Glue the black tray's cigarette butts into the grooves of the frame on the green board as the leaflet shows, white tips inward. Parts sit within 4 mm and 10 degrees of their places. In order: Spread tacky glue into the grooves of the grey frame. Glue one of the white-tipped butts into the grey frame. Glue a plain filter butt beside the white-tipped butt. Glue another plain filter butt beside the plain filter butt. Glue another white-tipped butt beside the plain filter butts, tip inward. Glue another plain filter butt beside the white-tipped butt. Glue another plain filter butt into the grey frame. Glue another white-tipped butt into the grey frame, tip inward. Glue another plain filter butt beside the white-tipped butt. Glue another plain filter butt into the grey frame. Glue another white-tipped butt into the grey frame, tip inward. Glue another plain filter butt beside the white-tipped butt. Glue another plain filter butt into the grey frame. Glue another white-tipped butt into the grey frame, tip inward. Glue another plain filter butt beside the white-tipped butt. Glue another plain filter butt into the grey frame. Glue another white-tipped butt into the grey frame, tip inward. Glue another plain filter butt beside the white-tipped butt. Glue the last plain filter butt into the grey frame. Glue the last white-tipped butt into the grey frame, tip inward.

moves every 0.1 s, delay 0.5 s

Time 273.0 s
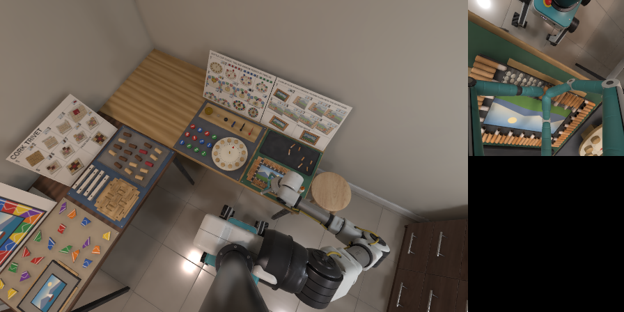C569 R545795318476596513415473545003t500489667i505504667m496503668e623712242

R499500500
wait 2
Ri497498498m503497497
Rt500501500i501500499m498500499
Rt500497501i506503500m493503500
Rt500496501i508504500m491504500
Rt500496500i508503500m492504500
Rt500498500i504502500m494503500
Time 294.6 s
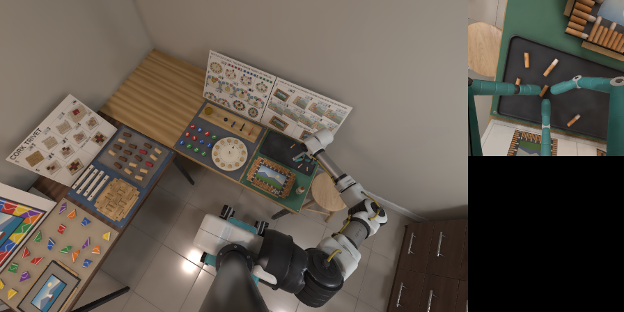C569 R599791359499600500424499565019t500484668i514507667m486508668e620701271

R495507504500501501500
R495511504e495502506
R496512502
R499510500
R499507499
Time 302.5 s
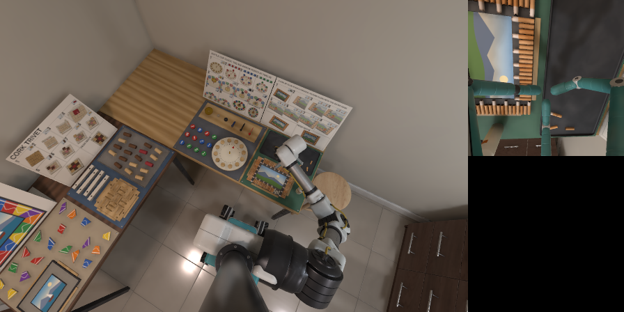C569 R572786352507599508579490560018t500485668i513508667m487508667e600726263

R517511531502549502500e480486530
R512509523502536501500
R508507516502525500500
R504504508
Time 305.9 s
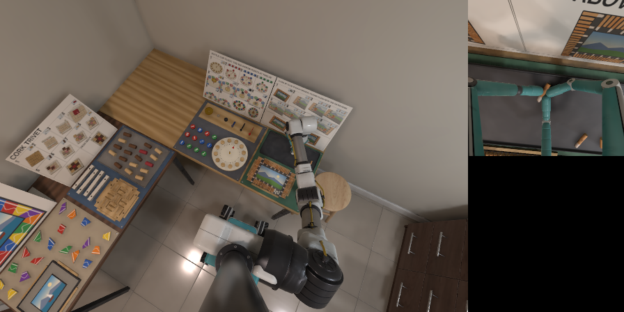C569 R588798380500600500564501423004t500488668i506504669m494504669e577721289

R499486499
R499487500
R499489500
R499492500
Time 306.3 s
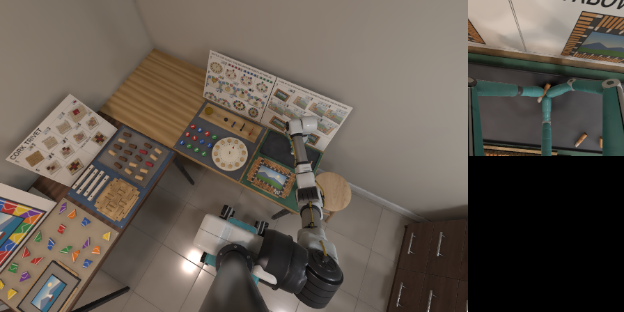C569 R588797380500600500564501423004t500489667i506504668m494504668e577721288

hold
hold
hold
R496496494499493499500
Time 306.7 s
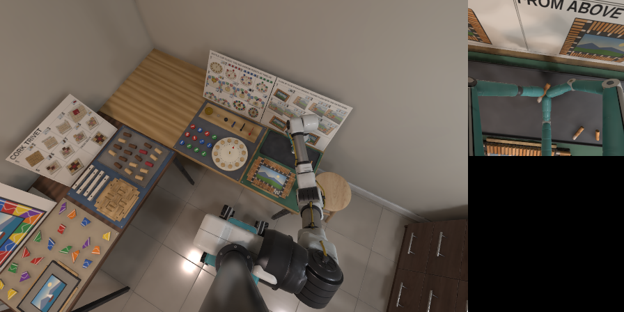C569 R588793380500600501564501423004t500489667i506504668m494504668e578721288

R493492488499484499500
R488488478499469498500e516509480
R484486469499455498500e523512472
R479486462499444497500e529512465
R476489458499437496500e532510462
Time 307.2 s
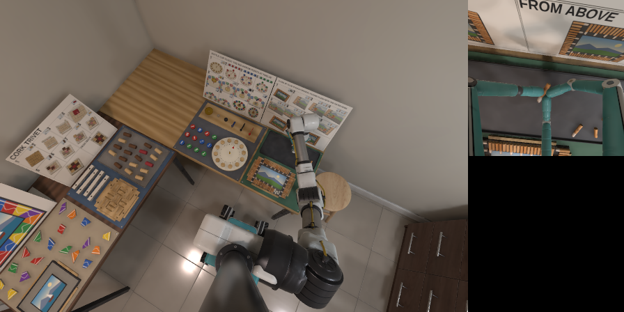C569 R588792380500600500564501423004t500489667i506504668m494504668e578721288

R475491456500433496500
R476493455500432496500
R475495454500431496500
R476496454500432496500e540492462
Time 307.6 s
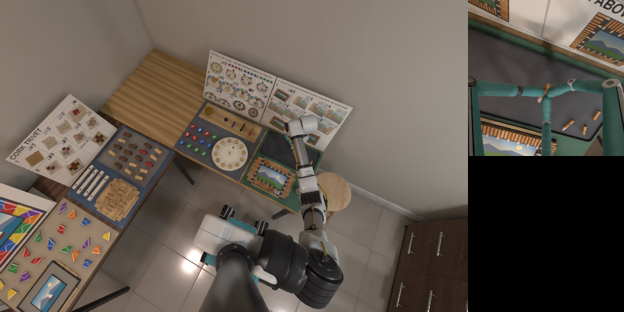C569 R586789374502600500583498445004t500489667i506504668m494504668e582724283

R475498452501431497500e542488463
R476497453501432498500e542484463
R476498452502431499500e541481463
R477498454503432499500e539478465
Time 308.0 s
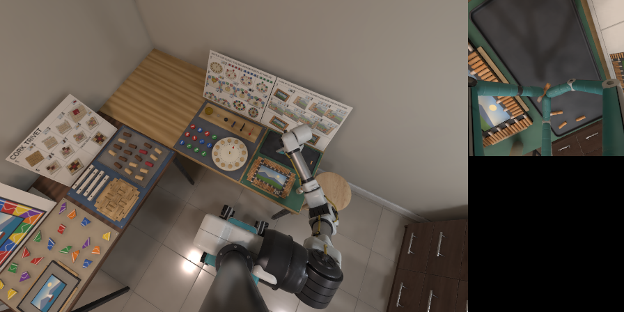C569 R578786361506600504599493515004t500489667i506504668m494504668e593727270

R477500454503432500500e538475467
R478501455503432500500
R479503458503434501500
R480505460503438501500
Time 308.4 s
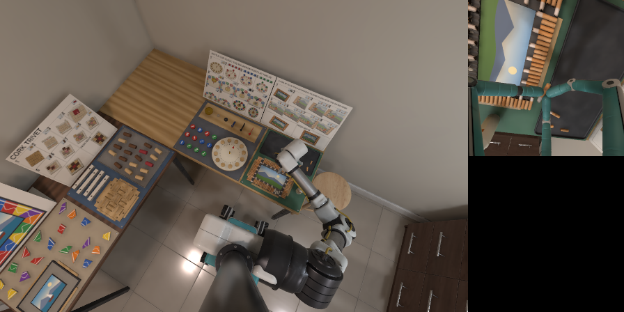C569 R572785348506599509566489574004t500489667i506504668m494504668e606724257

R482510464503445502500
R484515469502452502500
R487520476501463502500
R490523483501472501500
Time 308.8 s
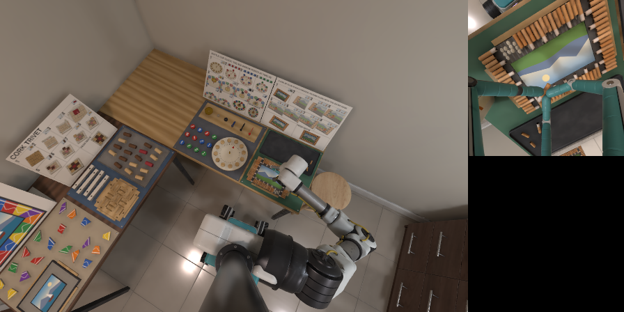C569 R563785332497599515485484598004t500489667i506504668m494504668e618717247

R493520489501483501500
R496515494
R498509496500496500500
hold
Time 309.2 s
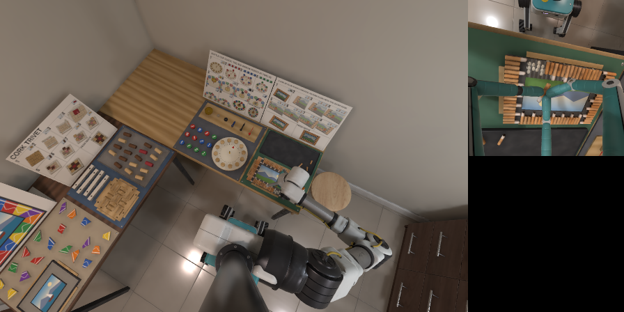C569 R557787321487598514433481572004t500489667i506504668m494504668e625711241

hold
hold
hold
Rt500502499i499498498m501498498
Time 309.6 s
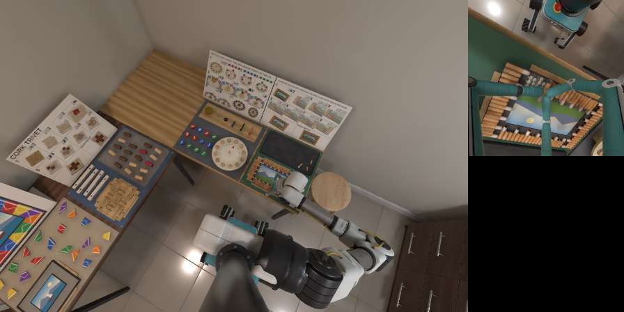C569 R554795315482598510414479547004t500489667i506504668m494504668e625710239

Rt500498500i504501499m496501499
Rt500496501i507503500m493503500
Rt500496501i508503501m492503501
Ri505503501
Rt500499500m498501500
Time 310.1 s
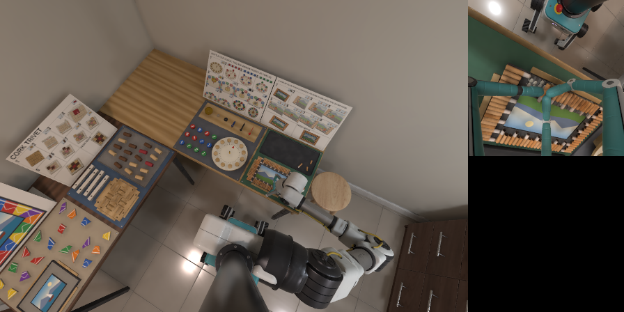C569 R554796315482598510413479546004t500489667i505504668m494504668e625710239

R499499500
R499498500
R498492501i501501500
R498485505
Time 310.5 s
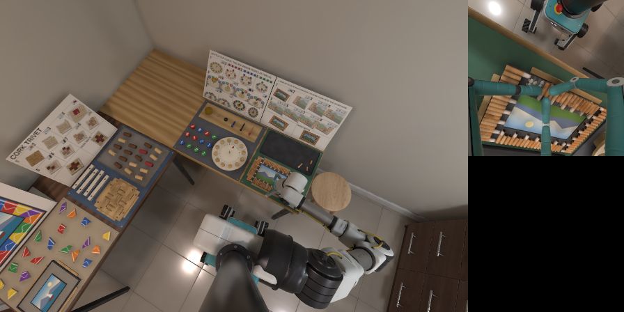C569 R554796315482598510413479546015t500486668i511506667m488507667e625711239

R500475515499498498500
R506470527498495497500i499499500
R522474537498492495500
R540482541497490494500
R554491539497490493500
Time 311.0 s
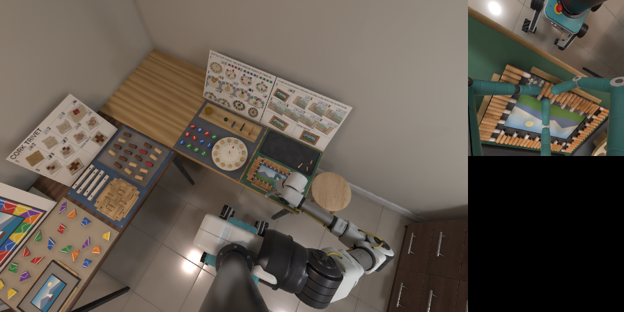C569 R554796315482598510413479546018t500485668i513508668m486508667e625710239

R562496535497489493500
R565500531498490494500
R566502528498490494500
R564505525499491494500e507483510
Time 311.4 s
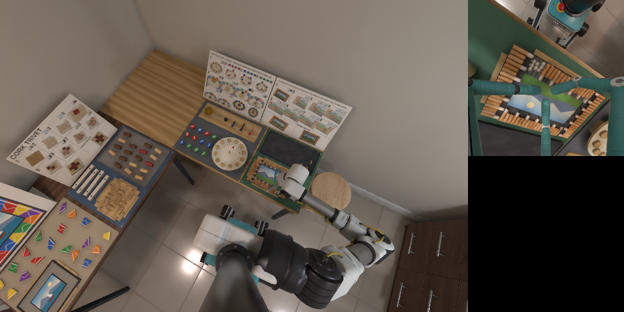C569 R555788320483598508412482543018t500485668i514508667m486508667e625708247

R559507522499491494500
R550510519499493494500
R539512516499494495500
R527511512
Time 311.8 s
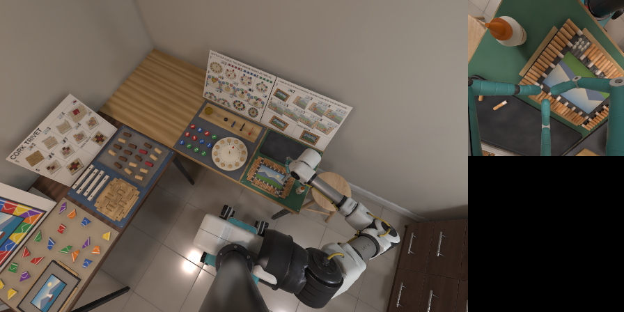C569 R573786332490599503406490533018t500485668i513507667m486508667e628701253

R517508508500497497500
R509505504
hold
hold
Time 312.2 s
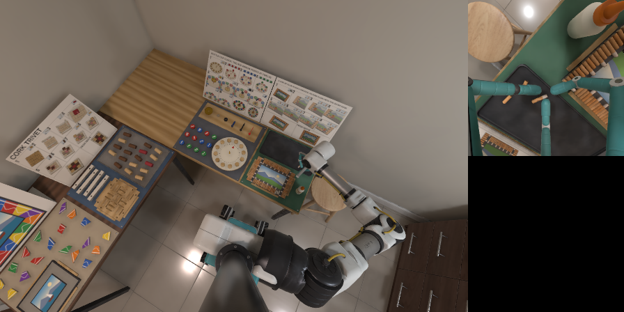C569 R596788342497600500402497522018t500485668i513507667m486508667e629697257

R499499500
hold
hold
R497502499500501500500
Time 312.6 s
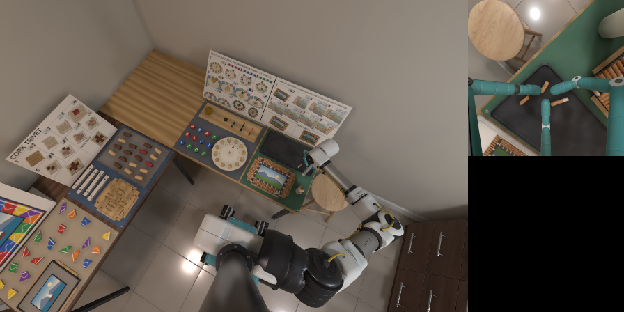C569 R604792345500600499402500518018t500485668i513507667m486508667e628697259

R495507498
R495511498
R496512498
R498510499
R498507499
R499504499
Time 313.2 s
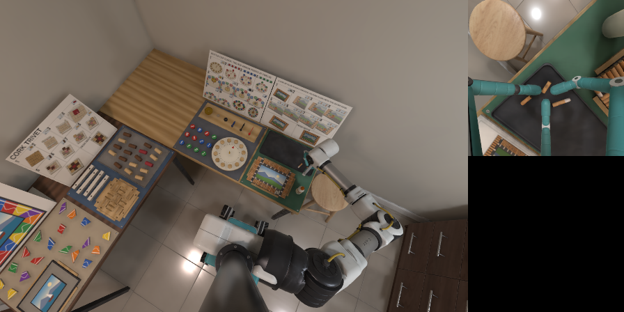C569 R604792345500600500402500518018t500485668i513507667m486508667e628697260

R499501499501500500500
hold
hold
hold
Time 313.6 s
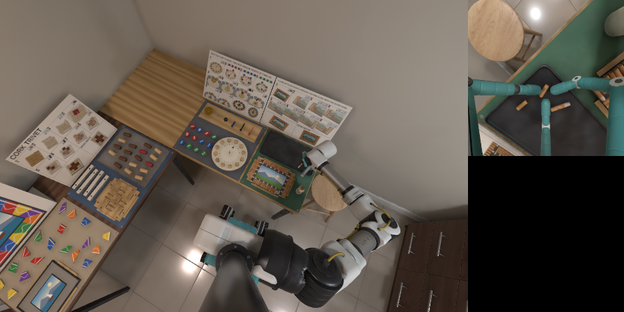C569 R603796345500600500402500518018t500485668i513507667m486508667e627699260

Rt500503500i498499500m502499500
Rt500505500i496498500m504498500
Rt500505500i496498500m504498500
Rt500505500i496498500m504498500
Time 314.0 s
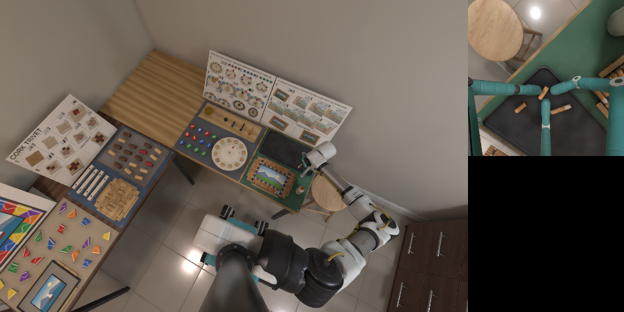C569 R603798345500600500402500518018t500485668i513507667m486508667e627699259

Rt500500499i496497500m504497500
Rt500499500i496497500m504497500
Ri495496499m505497499
Ri495497500m505497500
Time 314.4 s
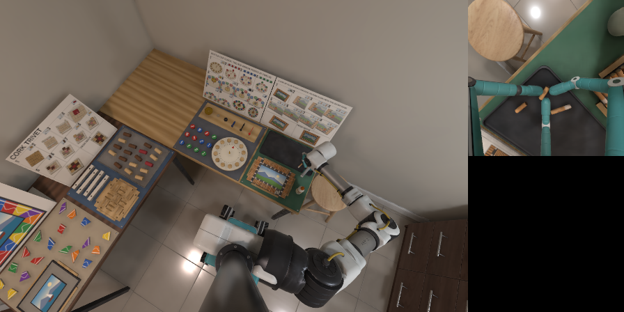C569 R603798345500600500402500518011t500489668i510506667m489506667e627699259

Rt500501499i499499499m501499499
Rt500504497i497498497m503498497
Rt500505497i496497496m504497496
R499495500
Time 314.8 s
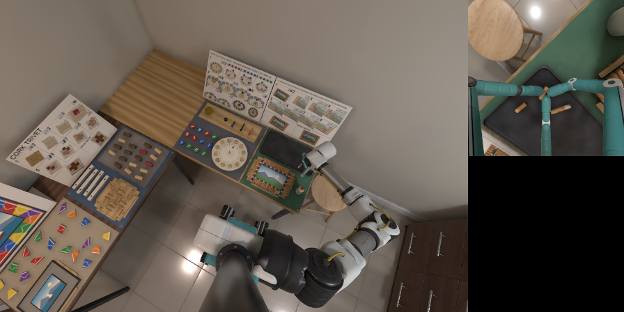C569 R603797345500600500402500518006t500488668i506504668m493504668e627699259

R499491500
R499488500t500504498
R499487499
R498487499
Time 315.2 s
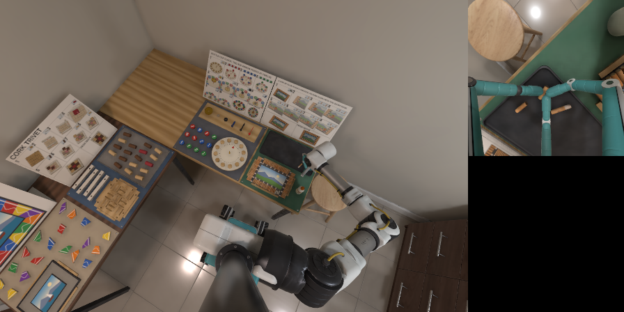C569 R603797345500600500402500518004t500489667i505504668m494504668e627699259

R498487499
hold
R499494500
hold
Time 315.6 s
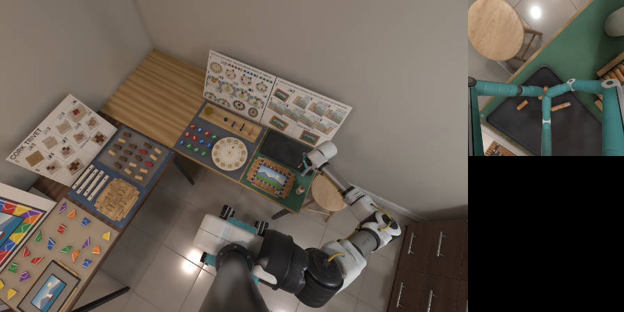C569 R604795345500600500402500518003t500489667i505504668m495504667e627699259

hold
hold
R493494496500501501500
R485489491500503501500
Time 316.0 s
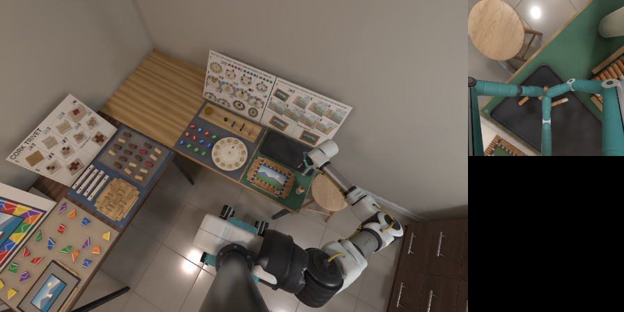C569 R603792345500600500402500518003t500489666i505504668m495504667e628697259

R470484484500505502500
R455483478500507503500
R440485474501508505500
R431488470501509505500
R427491467502510506500e496512487
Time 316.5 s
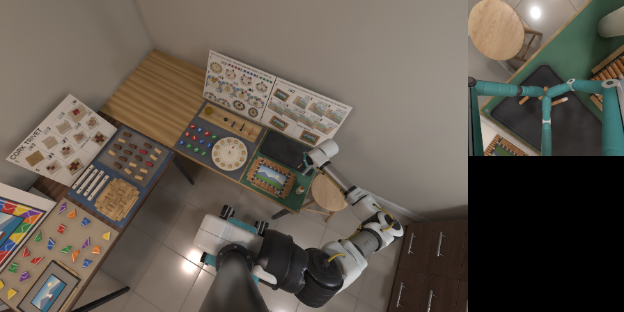C569 R603792345500600500402500518003t500489666i505504668m495504667e628697259

R427495464502510506500e495515486
R432498461502511506500
R440502459502510506500
R455509460502509506500
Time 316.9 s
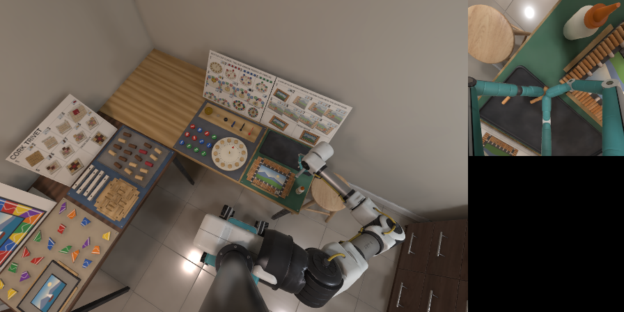C569 R590787339496600501403496525003t500489666i505504668m495504667e629698255

R470517462502508505500
R485523469
R494524477501504502500
R499521487
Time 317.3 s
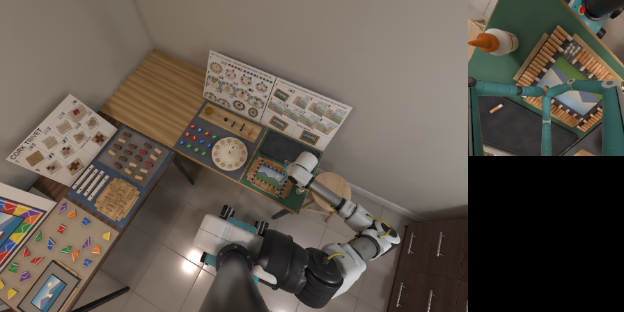C569 R567785328491599504407490536003t500489666i505504668m495504667e627703251

R500516493500501501500
hold
R499503499
hold
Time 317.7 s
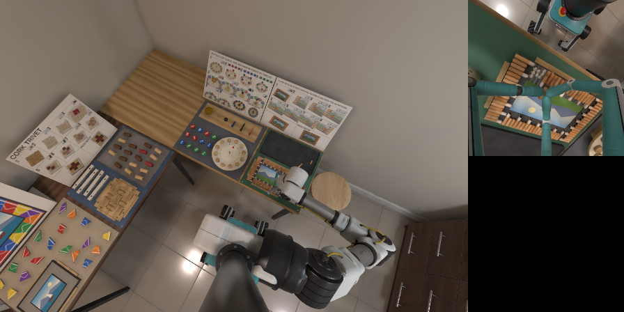C569 R555789315486599508412484545003t500489666i505504668m495504667e626708243

hold
hold
hold
Rt500501499i500499498m500499498
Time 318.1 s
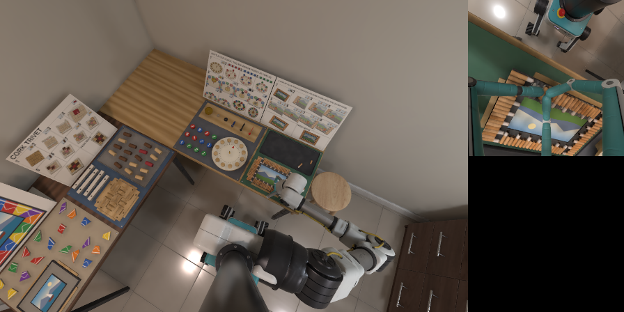C569 R555795312485598508413483546003t500489666i505504668m495504667e625710239

Rt500497500i505502499m495502499
Rt500496501i508504500m492503500
Rt500496501i508504500m492503501
Ri504502501
R499497501
R498490503
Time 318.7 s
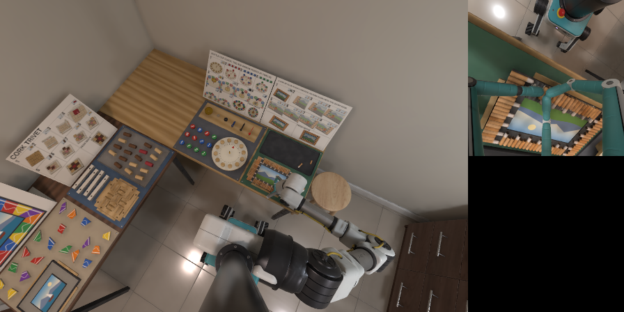C569 R555796312484598508413483546003t500489666i505504668m495504667e625710239

R500481509500500499500
R505473523499500498500m501500500
R515470537498500497500
R532476548498501496500
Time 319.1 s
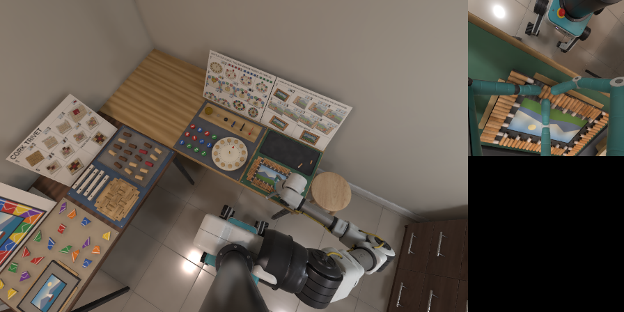C569 R555796312485598508413483546018t500484667i513508667m487507667e625710239

R547485550497501495500
R560493548497501495500
R565498545497500495500
R569500542498500495500
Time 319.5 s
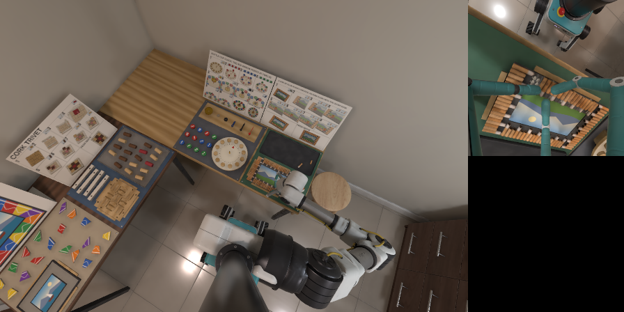C569 R555792314485599508413483546019t500484667i513508668m486508667e626709242

R570502539498501495500
R569505536498501495500e502486519
R565508533498501495500
R555511528499500495500
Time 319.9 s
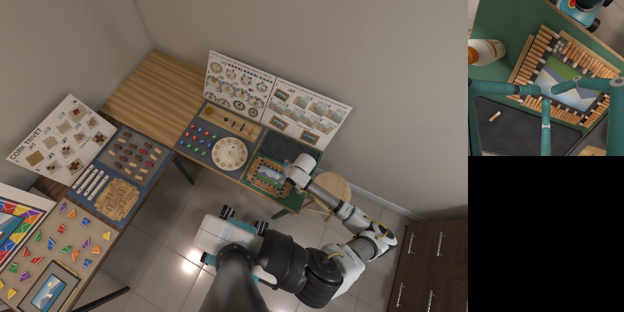C569 R569786331490599505413489547018t500484667i513508668m487508667e627704252

R543511524499500496500
R529511517
R518508512
R509505505
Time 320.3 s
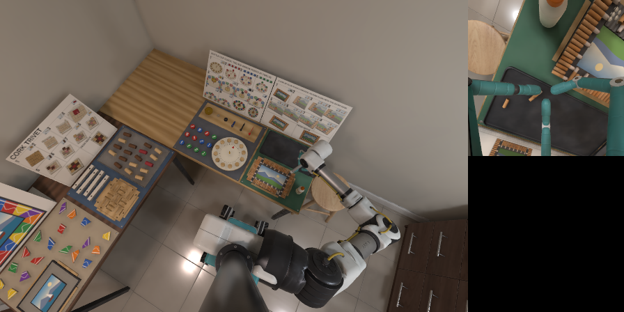C569 R593787344495600502412495548018t500484667i513508668m487508667e628699258

hold
R500499500
R499499500500500499500
hold
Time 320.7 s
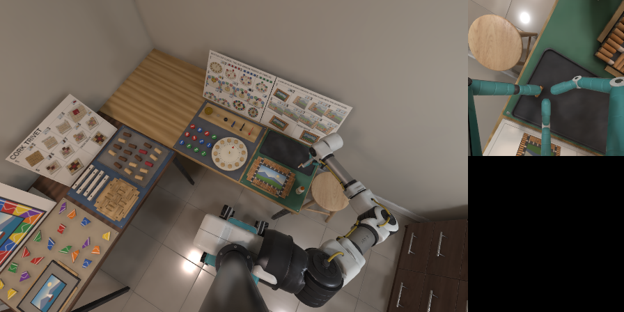C569 R608790352499600500412499548018t500484667i513508668m487508667e626698264

hold
R497501500500501499500
R495505502
R494510502500502500500
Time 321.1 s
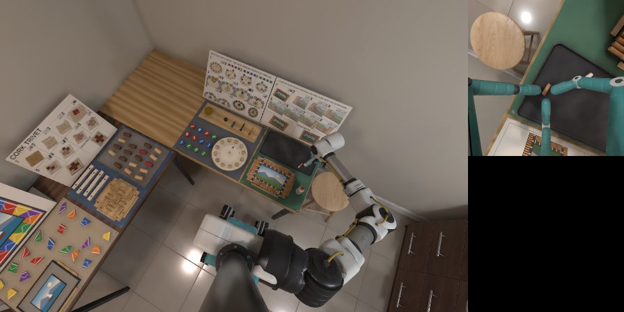C569 R612792354499600500412500548018t500484667i513508668m487508667e625698265

R496512502500501500500
R498511500
R498508499
R499505499
